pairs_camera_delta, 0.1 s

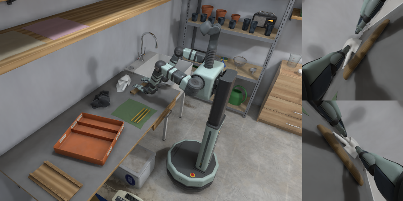R -32 -147 2061, -44 59 68, -82 -57 -4, 25, tips 46 87 62, 22 120 82, 4 129 86, -15 122 82. L -104 -73 1973, -33 52 79, 63 74 -22, 26, tips 47 -87 63, 23 -122 80, 4 -129 86, -15 -122 82. Base. Camera 2039, 3 -78 -62

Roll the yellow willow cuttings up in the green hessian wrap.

R: position x=+22 y=-2 z=-19 rotation rx=+0.0 ry=+0.0 rz=-0.1 grip=+1 thumb thumb_x=+0 thumb_y=+0 thumb_z=+0 index index_x=+0 index_y=+0 index_z=+0 middle middle_x=+0 middle_y=+0 middle_z=+0 ring ring_x=+0 ring_y=-1 ring_z=+1 | L: position x=+21 y=-2 z=-19 rotation rx=-0.1 ry=+0.0 rz=+0.0 grip=+1 thumb thumb_x=+0 thumb_y=+0 thumb_z=+0 index index_x=+0 index_y=+0 index_z=+0 middle middle_x=+0 middle_y=+0 middle_z=+0 ring ring_x=+0 ring_y=+0 ring_z=+0 | base forward=+0 left=+0 turn_left=+0.0
